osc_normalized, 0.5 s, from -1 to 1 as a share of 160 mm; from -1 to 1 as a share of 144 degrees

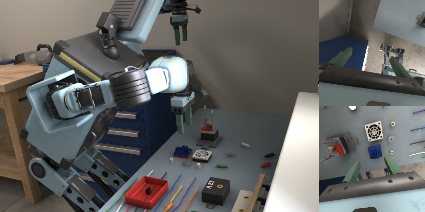R 441 -58 110, 0 0 -100, -10 -99 0, 69. L 309 416 342, 0 0 -100, 0 -100 0, 110. Base. Camera 783 -1174 599, -34 88 -33, 94 33 -9

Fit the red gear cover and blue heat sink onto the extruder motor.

[-0.040, -0.072, -0.362, 0.000, 0.000, 0.000, -0.26, 0.000, 0.000, 0.000, 0.000, 0.000, 0.000, -1.00, 0.000, 0.000, 0.000]
